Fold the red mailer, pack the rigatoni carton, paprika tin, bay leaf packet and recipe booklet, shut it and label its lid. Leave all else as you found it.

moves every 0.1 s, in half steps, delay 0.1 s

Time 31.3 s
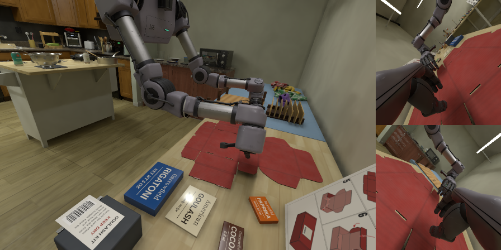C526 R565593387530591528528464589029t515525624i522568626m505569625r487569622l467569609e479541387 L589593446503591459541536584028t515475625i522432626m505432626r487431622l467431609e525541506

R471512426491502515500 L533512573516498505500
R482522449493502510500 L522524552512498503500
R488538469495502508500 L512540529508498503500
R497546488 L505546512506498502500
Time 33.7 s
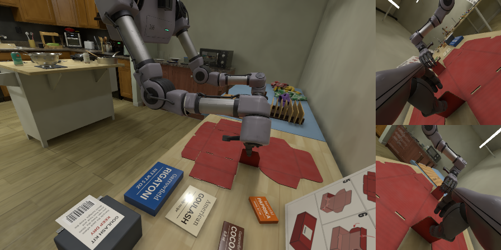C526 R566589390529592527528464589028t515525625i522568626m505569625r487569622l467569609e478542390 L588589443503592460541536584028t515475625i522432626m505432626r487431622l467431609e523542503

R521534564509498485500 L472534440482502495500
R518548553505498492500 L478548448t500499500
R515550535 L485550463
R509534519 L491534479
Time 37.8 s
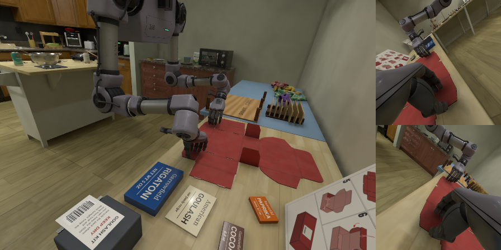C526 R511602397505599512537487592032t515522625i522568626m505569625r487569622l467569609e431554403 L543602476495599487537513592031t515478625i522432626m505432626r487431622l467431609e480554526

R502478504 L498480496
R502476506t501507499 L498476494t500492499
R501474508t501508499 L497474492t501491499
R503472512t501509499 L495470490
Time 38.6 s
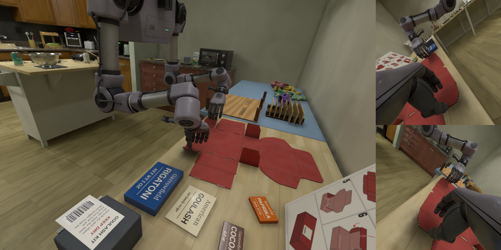C526 R512593400505599512537487592033t514521625i522568626m505569625r487569622l467569609e432554405 L541593474495599487537513592032t514479625i522432626m505432626r487431622l467431609e480554524

R505484514t502513497 L495484488t502487497
Rt501513497 L495494492t502487497
hold
Rt501512498 L496502496t502489498
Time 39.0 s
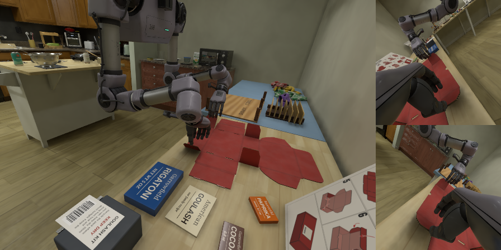C526 R513589401505599512537487592029t515524624i522568626m505569625r487569622l467569609e433554407 L541590472496599487537513592028t515476624i522432626m505432626r487431622l467431609e479554522

Lt502488498
R498506500504500500500 L498506502498500504500
R488526471516500499500 L510526529489500509500
R478548444526500496500 L522548556481500515500
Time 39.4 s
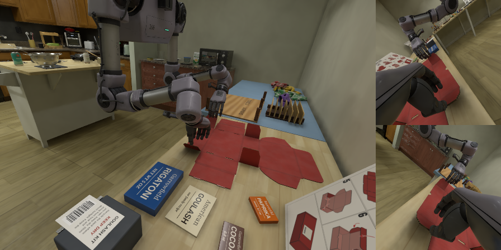C526 R512591399505599515537484592027t515526624i522568626m505569625r487569622l467569609e431554402 L542591474494599485537516592026t515473624i522432626m505432626r487431622l467431609e481554526

R478562448524500496500 L518562553481498515500
R488558473514500497500t500498500 L510558529487498509500t500503501
R498538496t499492502 L502538504t499509502
R504514506498500500500t499491502 L498514494500500498500t499509502
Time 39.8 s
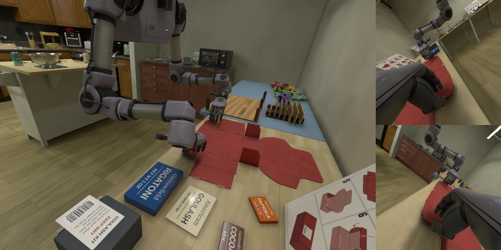C526 R509602393507596527536473589020t516533623i522568626m505569625r487569622l467569609e428551390 L544602480487596476535527590020t516467623i522432626m505432626r487431622l467431609e486552538

R505500512494502500500t499492501 L495500488504500496500t499507501
R503500514494502500500 L493500487504500494500t499505501
R501500510496500500500t499497500 Lt499504500
hold
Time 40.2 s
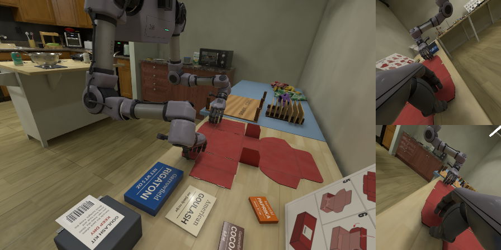C526 R510602395507597523537476590032t515522624i522568626m505569625r487569622l467569609e429552394 L543602478490597478535524590030t515477625i522432626m505432626r487431622l467431609e484552534

Rt500501500
Rt500503500 Lt499500500
R500500500 Lt499499500
R500496502t501504500 L498496498
R502490502t501504500 L498490496
R502482504498500500500t501505500 L498482494500500500500t499498500
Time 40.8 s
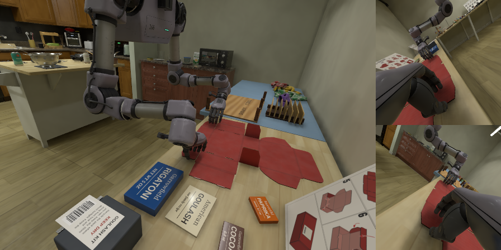C526 R510602395507597523537476590031t514522625i522568626m505569625r487569622l467569609e429552395 L543602478490597478535524590030t515477625i522432626m505432626r487431622l467431609e484552534

R504476506t500504499 L498476494502500498500t500498500
R505470512496500502500t500503499 L497470490504500498500t500497500
R507468515496500502500t500500499 L493468485504500498500
R509468519 L493468481
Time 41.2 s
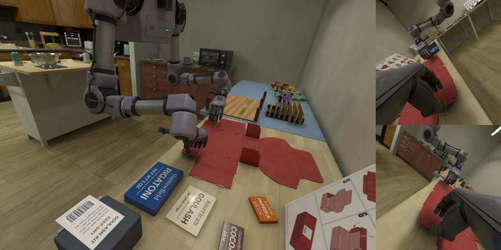C526 R511596397506598521537479591028t515525624i522568626m505569625r487569622l467569609e429553397 L542596476490598480536522591030t514477625i522432626m505432626r487431622l467431609e483553532

R509468521t500501500 L492468477t501496499
R508472523502500500500 L490472475t501495499
R510476525504500500500t500504500 L490476473498500502500t501493499
R507486517 L493486481t501492499
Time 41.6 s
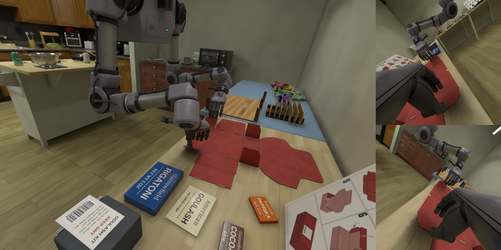C526 R512590400506598520537479591032t515522625i522568626m505569625r487569622l467569609e430553400 L541590473491598481536521591032t514479625i522432626m505432626r487431622l467431609e481554529

Rt501507499 Lt501490498
R500502502t501509499 L498502496498502502500t501489498
L498504496t501489498
Rt501510498 Lt501489498
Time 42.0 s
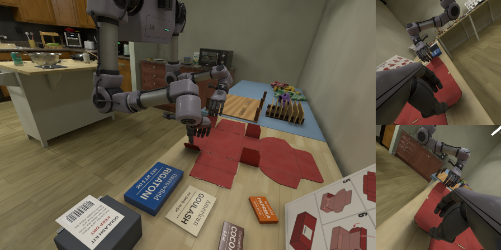C526 R513588402506598521537478590033t515521625i522568626m505569625r487569622l467569609e432554402 L540588471491598481536521591031t515478625i522432626m505432626r487431622l467431609e481554526

R500504502t501510498 Lt501489498
R502502504t501511498 L496504494t501488498
R503498512 L493500487
R507494521t500510498 L489494479t501487498
